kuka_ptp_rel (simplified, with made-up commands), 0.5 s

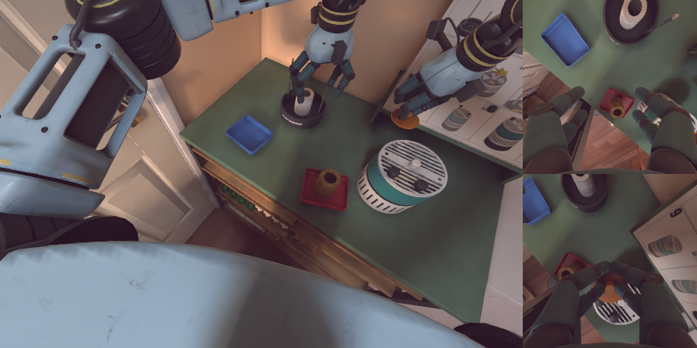R joints 106 52 -96 101 -83 81 -75, 523 -195 1071, 21 14 -97, 56 -83 0, 0, tips 19 -6 130, 19 7 130, -19 15 131, -19 -14 131. L joints 101 7 -90 66 -81 96 -4, 522 -1 1071, 0 0 -100, 45 -89 1, 67, tips 18 41 131, 19 -42 131, -19 -41 131, -19 41 131. Torso joints 712. Base. Head 15 62. Camera 116 18 1393, 45 12 -88, 26 -97 0

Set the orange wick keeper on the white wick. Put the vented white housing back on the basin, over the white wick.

R: PTP_REL {A1 0.07, A2 -0.06, A3 0.01, A4 0.15, A5 -0.02, A6 0.05, A7 0.21}
L: PTP_REL {A1 0.03, A2 0.29, A3 0.04, A4 0.40, A5 0.02, A6 -0.03, A7 0.12}
L: GRIP(66.8)
SET_base({forward -3.7, left 20.0, turn_left 10.21})
